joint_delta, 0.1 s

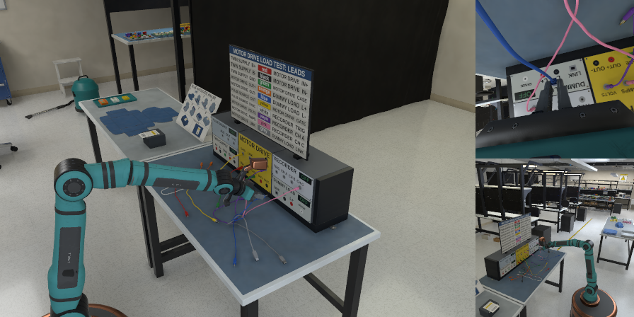R joints 17 8 102 26 18 -30, 871 -219 134, 81 -11 -57, 14 99 0, 11. Camera -125 -1305 1070, 56 69 -46, 77 -64 -2

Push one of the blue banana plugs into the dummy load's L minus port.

R492566461536469461489
